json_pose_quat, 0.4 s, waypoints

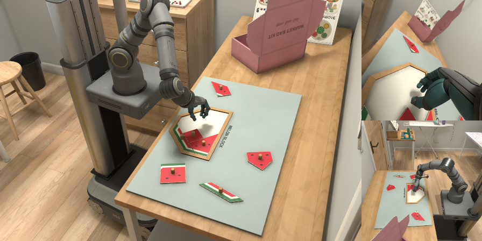R 427 -58 60, 2 4 -100, 42 90 4, 22, tips 13 22 105, 18 56 105, 3 56 106. Base. Camera 916 -923 884, -42 64 -65, 86 51 -5
{"arm": {"position": [0.427, -0.058, 0.060], "rotation": [0.005, 0.217, 0.976, 0.020], "gripper": 0.022, "thumb": [0.013, 0.022, 0.105], "index": [0.018, 0.056, 0.105], "middle": [0.003, 0.056, 0.106]}, "base": [0.000, 0.000, 0.000]}

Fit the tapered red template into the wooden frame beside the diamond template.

{"arm": {"position": [0.413, 0.071, 0.062], "rotation": [-0.003, 0.446, 0.895, 0.009], "thumb": [0.013, 0.023, 0.105], "index": [0.018, 0.057, 0.105]}}
